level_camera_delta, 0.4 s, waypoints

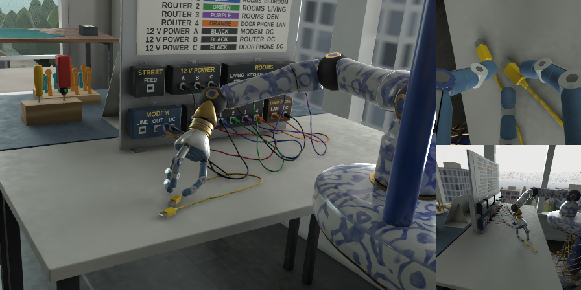R -64 479 1091, -29 70 -65, 26 71 65, 29, tips 0 -23 146, 19 12 146, -20 11 146. Base. Camera 1315, 2 32 95, 100 -7 0

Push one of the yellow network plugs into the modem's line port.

R504516498500500500499t500501500i500500501m500500500 B500500500
